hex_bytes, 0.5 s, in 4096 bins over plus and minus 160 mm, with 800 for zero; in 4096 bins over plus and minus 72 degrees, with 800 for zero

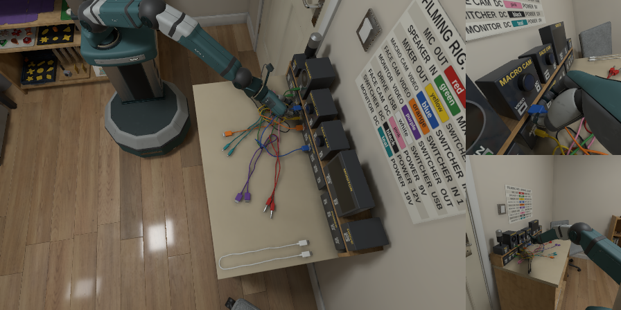R 270 879 558, 82 52 22, 27 -2 -96, 7, tips 16 32 124, 15 62 125, 6 45 62. Base. Camera 996, 3 92 38, 100 -4 0

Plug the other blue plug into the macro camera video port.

8388028707F3839809FFF800800800800800800800800800800800800
